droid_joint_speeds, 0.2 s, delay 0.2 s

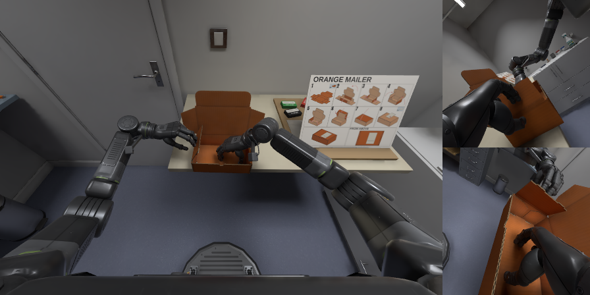R joints 48 29 -57 94 68 -65 -24, 460 -38 897, 1 0 -100, 30 95 1, 64, tips 15 7 124, 23 86 125, 6 86 125, -10 41 65, -22 39 59. L joints 35 25 -16 72 109 -88 -77, 477 128 974, -2 -67 -74, 1 74 -67, 35, tips 15 -21 124, 24 -70 125, 6 -72 125, -10 -40 66, -21 -39 60. Torso joints 358. Base. Camera 71 1 1445, 64 0 -77, 0 -100 0

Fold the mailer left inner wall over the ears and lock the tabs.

[0.00, 0.00, 0.00, 0.00, 0.00, 0.00, 0.00, 0.35, 0.000, 0.000, 0.000, 0.000, 0.000, 0.000, 0.000, 0.000, 0.000, 0.000, 0.000, 0.000, 0.000, 0.000, 0.000, 0.20, 0.02, -0.37, 0.21, -0.51, 0.04, 0.39, 0.61, 0.000, 0.000, 0.000, -0.001, -0.005, 0.001, 0.000, -0.005, 0.002, 0.000, 0.000, 0.000, 0.000, 0.000, 0.000, 0.000, 0.000, 0.000, 0.00]
